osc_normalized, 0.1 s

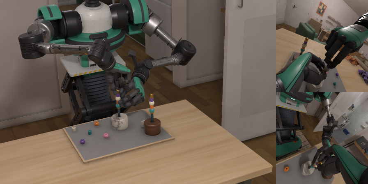R 537 -80 168, 0 1 -100, -49 87 1, 7, tips 15 34 125, 24 57 126, 6 57 126, -10 41 65, -21 39 59. L 536 -72 114, 15 -89 -42, -99 -17 1, 8, tips 15 -34 124, 24 -57 125, 6 -57 125, -10 -43 56, -22 -42 51. Base. Camera 2057 -626 884, -84 35 -41, 40 91 -4

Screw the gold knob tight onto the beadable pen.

[-0.001, -0.005, -0.005, -0.014, 0.004, -0.276, 1.00, 0.000, 0.013, -0.010, -0.004, 0.016, -0.004, 0.000, 0.016, -0.004, 0.000, 0.000, 0.000, 0.000, 0.000, 0.000, 0.000, 0.000, 0.000, 0.000, 0.000, 0.000, 1.00, 0.000, 0.000, 0.000, 0.000, 0.000, 0.000, 0.000, 0.000, 0.000, 0.000, 0.000, 0.000, 0.000, 0.000, 0.000, 0.000, 0.000, 0.000]
